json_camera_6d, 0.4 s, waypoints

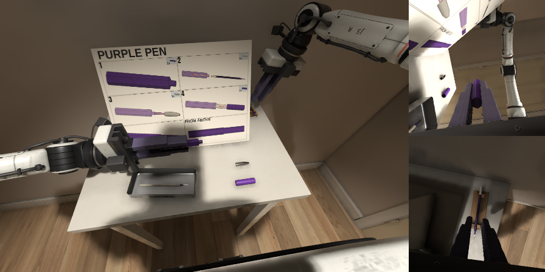R 196 -142 596, -27 56 79, 94 -2 34, 20. L -51 19 378, 99 -11 9, 0 -64 -77, 15. Base. Head -8 50. Camera 433, 0 -64 -77
{"right": {"position": [0.196, -0.142, 0.596], "rotation": [-0.207, -0.829, 0.519, 0.941, -0.025, 0.337], "gripper": 0.020}, "left": {"position": [-0.051, 0.019, 0.378], "rotation": [-0.136, -0.762, 0.633, -0.001, -0.639, -0.769], "gripper": 0.015}, "base": [0.000, 0.000, 0.000], "head": [-0.139, 0.874]}

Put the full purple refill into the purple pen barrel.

{"right": {"position": [0.184, -0.117, 0.631], "rotation": [-0.208, -0.830, 0.517, 0.941, -0.026, 0.337], "gripper": 0.020}, "left": {"position": [-0.050, 0.019, 0.378], "rotation": [-0.136, -0.762, 0.633, -0.001, -0.639, -0.769], "gripper": 0.008}, "base": [0.000, 0.000, 0.000], "head": [-0.139, 0.873]}
